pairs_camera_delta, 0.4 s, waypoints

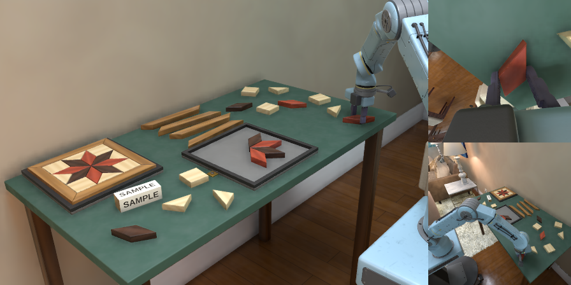R 490 -78 1568, 4 90 44, -36 -40 84, 40. Base. Camera 659, -4 -90 -44

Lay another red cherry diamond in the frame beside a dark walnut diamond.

position x=-18 y=-19 z=-16 rotation rx=+0.3 ry=+2.7 rz=+1.1 grip=-8 | base forward=+0 left=+0 turn_left=+0.0
